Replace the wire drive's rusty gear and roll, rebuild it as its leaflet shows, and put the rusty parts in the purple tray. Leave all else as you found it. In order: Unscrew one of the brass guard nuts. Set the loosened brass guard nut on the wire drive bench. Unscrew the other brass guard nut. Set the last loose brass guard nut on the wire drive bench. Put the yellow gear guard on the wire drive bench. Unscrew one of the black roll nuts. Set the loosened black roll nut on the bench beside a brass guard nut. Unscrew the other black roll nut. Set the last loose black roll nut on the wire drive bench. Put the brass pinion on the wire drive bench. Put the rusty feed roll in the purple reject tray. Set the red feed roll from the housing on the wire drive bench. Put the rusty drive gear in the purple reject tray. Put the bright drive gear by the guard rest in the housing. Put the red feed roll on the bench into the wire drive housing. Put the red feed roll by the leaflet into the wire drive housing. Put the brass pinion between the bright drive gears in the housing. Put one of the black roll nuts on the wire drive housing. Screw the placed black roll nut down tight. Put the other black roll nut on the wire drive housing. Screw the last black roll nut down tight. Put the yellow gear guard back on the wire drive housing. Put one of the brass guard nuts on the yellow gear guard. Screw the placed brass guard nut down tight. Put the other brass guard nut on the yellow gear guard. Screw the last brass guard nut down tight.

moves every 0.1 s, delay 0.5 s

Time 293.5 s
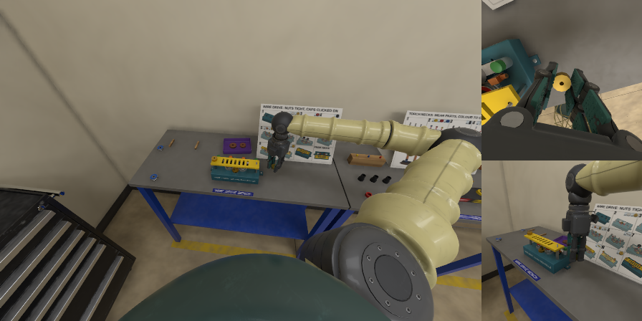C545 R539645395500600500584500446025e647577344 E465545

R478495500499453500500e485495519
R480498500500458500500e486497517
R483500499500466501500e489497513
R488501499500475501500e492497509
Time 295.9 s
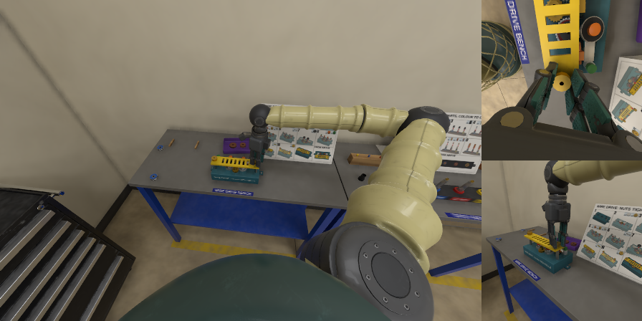C545 R518641397500600500548500588025e632571361 E465545

R500501499500553499500
R500501499500553499500
R500501499500553499500
R500501499500552499500e500503501
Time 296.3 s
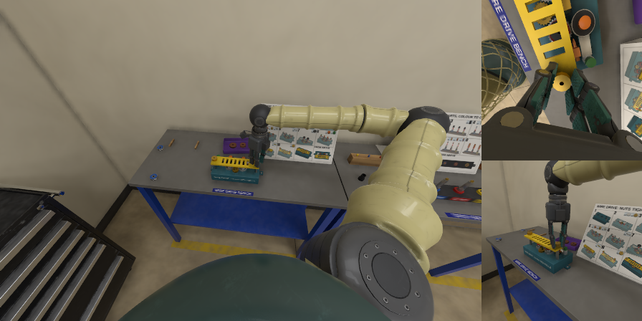C545 R518641397500600500579500561025e632571361 E465545

R500501499500552499500
R500501499500553499500
R500501499500552499500
R500501499500553499500
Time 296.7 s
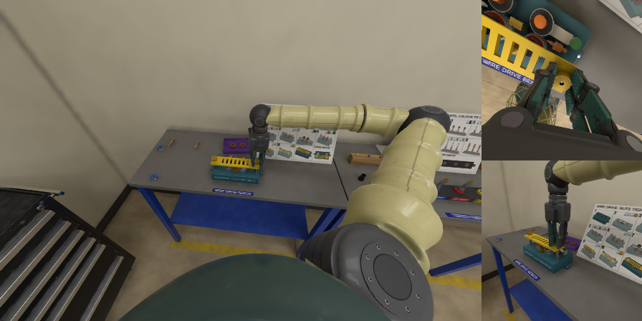C545 R518641397499600500599501487025e633571361 E465545

R500501499499553499500
R500501499499552499500
R500501499499553499500
R500501499499552499500
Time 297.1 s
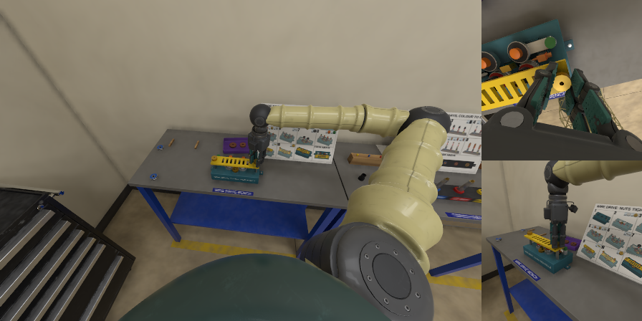C545 R518640397499600500562501421025e633571361 E465545

R500500499499552499500
R500500499499552500500e501504501
R500500499500553500500
R501500499500553500500
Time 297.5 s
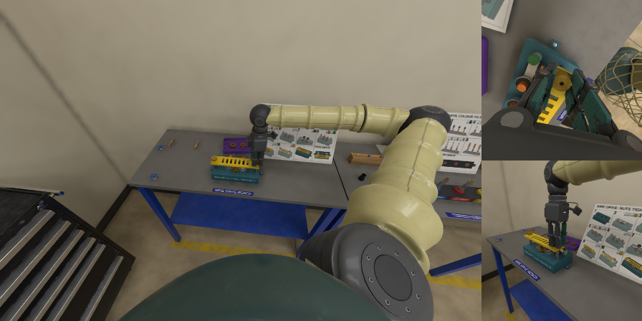C545 R518640397500600501488500401025e633571361 E465545

R500500499499552500500
R500500499500552500500
R500500499500552500500
R500500499499552500500
